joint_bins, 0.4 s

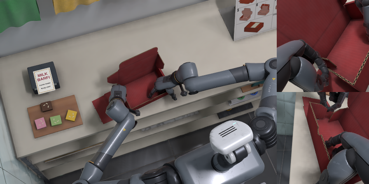R joints 60 61 -81 121 68 -42 27, 455 -35 20, -25 3 -97, 59 80 -13, 71, tips 17 -13 122, 29 106 123, 6 44 75, -13 40 67. L joints 19 63 -44 127 31 -53 40, 516 150 44, 8 -3 -100, -89 45 -8, 0, tips 18 -40 119, 24 -49 118, 6 -44 69, -13 -41 62. Torso joints 670. Base. Camera -21 435 1779, 29 -20 -94, -42 -91 6

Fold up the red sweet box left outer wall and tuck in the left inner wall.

128 128 128 128 128 128 128 150 128 128 128 128 128 128 128 128 128 128 128 128 99 152 144 138 128 167 118 31 125 152 139 130 103 141 128 128 134 128 128 133 128 128 128 128
